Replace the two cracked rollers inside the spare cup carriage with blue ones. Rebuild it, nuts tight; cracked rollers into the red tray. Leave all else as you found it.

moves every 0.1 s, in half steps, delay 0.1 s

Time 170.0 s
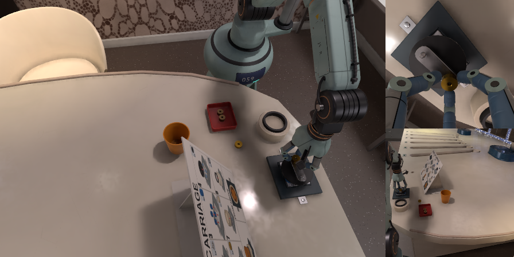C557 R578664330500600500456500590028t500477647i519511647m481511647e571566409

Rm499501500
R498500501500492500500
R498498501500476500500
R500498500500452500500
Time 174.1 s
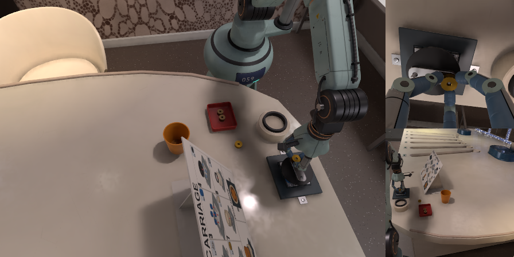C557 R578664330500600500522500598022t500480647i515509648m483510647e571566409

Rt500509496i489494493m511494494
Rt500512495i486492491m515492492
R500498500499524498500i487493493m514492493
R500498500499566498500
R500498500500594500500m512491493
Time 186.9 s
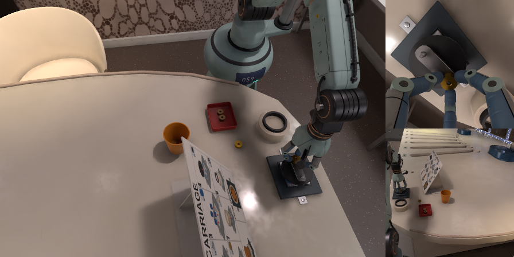C557 R578664330500600499456500590024t500480647i518508646m483511646e571566409

Ri503504500
Rt500498500
hold
hold
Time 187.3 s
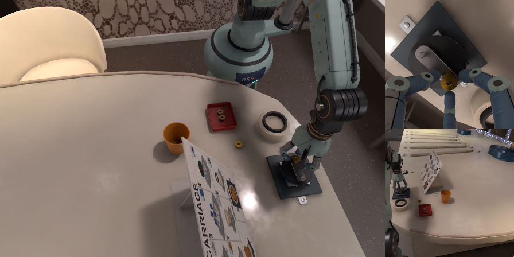C557 R578664330500600500456500590033t500475647i521512646m479512646e571566409

R498482501500496500500
R496466501500490500500t500497500i503502500m497502500
R486468507500480500500
R474478512502472499500m497501500
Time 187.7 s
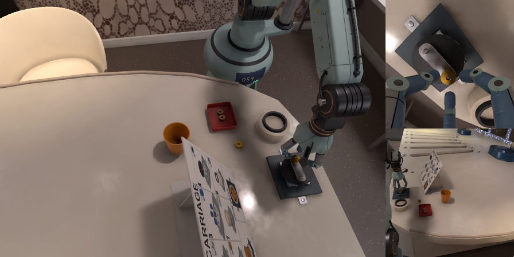C557 R577659331500600499448501586037t500473647i523513646m477514646e570563411

R469486514502468499500
R466490517500464500500
R464494518500464500500
R466496517500466500500
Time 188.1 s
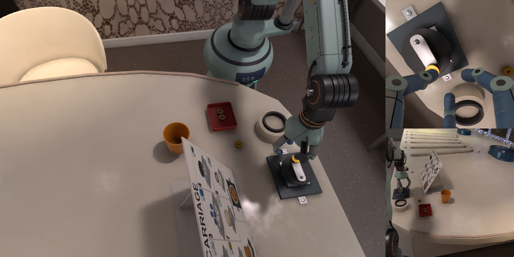C557 R570657334500600500428501569039t500472647i524514646m476514646e567560415

R466500517500466500500
R465500515500464500500
R463500516501464502500
R464502518501466502500
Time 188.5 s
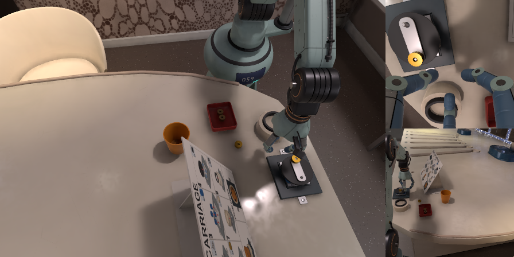C557 R562657338500600500412500547039t500472647i524514646m476514646e564558417

R466504517500466500500
R466504517500466500500
R465504515500466500500
R464506518500466500500
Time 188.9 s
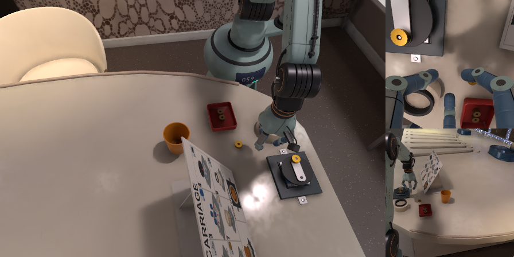C557 R554658342501600500403501523039t500472647i524514646m476514646e561556420

R466508517500466500500
R465508515501466502500
R465510515501464502500
R468512516500466500500
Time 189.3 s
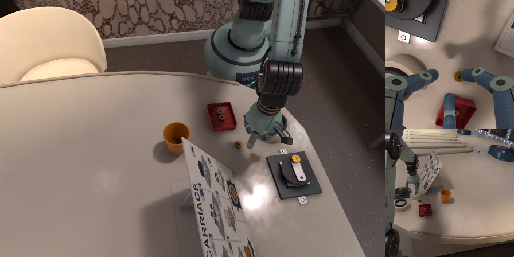C557 R546659346500600500400500496039t500472647i524514646m476514646e558555421

R469516516500466500500
R469520514500466500500
R474524512500466500500
R482526509498468501500
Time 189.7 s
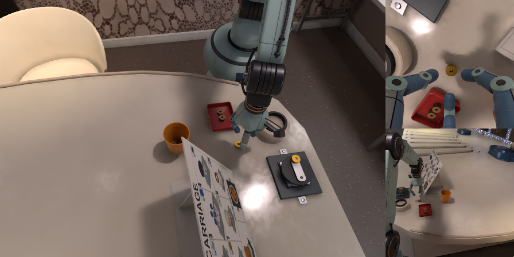C557 R541663349501600500404501473039t500472647i524514646m476514646e556555421

R491518505500480500500
hold
hold
hold
R501506497499486503500
